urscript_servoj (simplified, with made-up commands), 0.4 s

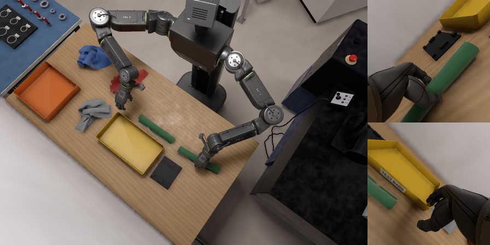R joints 112 52 -116 125 -121 67 -96, 499 -173 931, -1 0 -100, 100 -4 -1, 46, tips 13 10 104, 18 69 105, 4 69 105, -10 69 102, -23 71 92. L joints 66 70 -77 108 56 -53 41, 538 313 846, 0 0 -100, -99 10 0, 23, tips 18 -14 105, 18 -51 107, 8 -49 107, -10 -46 102, -23 -40 92. Torso joints 650. Base. Camera 707 332 2095, -24 -16 -96, -55 84 0
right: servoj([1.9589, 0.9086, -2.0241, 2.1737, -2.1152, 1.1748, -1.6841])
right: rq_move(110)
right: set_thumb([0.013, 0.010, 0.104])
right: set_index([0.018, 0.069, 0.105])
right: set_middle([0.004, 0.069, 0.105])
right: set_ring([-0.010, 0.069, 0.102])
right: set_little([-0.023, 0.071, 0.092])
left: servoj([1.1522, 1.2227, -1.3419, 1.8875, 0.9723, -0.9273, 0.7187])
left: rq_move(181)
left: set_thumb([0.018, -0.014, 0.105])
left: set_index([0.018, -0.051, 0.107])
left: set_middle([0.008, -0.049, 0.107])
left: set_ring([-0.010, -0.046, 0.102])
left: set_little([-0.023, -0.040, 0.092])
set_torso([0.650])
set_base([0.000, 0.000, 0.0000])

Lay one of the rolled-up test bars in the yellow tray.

right: servoj([1.9594, 0.9101, -2.0239, 2.1756, -2.1161, 1.1751, -1.6836])
right: rq_move(109)
right: set_middle([0.004, 0.068, 0.106])
right: set_little([-0.023, 0.071, 0.091])
left: servoj([1.2357, 1.2250, -1.2862, 1.9188, 1.0624, -1.0452, 0.6827])
left: rq_move(230)
left: set_thumb([0.018, -0.062, 0.083])
left: set_index([0.015, -0.021, 0.093])
left: set_middle([0.004, -0.032, 0.099])
left: set_ring([-0.010, -0.041, 0.100])
set_base([0.000, 0.000, 0.0001])
